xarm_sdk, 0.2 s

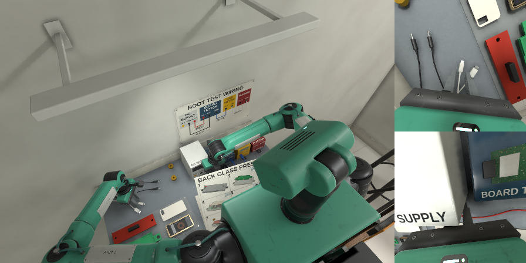R 494 18 48, 7 17 -98, 2 -99 -17, 11. L 528 410 39, -12 -17 -98, -81 58 0, 23. Base. Camera -43 288 1108, 59 -24 -77, -43 -90 -5
right.set_servo_cartesian([494.4, 17.9, 47.8, -170.3, -4.2, 0.2])
right.set_gripper_position(84)
left.set_servo_cartesian([528.4, 409.6, 38.8, -179.9, -11.9, -125.5])
left.set_gripper_position(179)
base.move(0.0, 0.0, 0.0)

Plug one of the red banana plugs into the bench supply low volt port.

right.set_servo_cartesian([493.2, 17.9, 47.9, -170.2, -4.1, 0.3])
right.set_gripper_position(173)
left.set_servo_cartesian([528.2, 409.5, 38.8, -179.9, -11.9, -125.5])
base.move(-0.1, 0.0, 0.0)
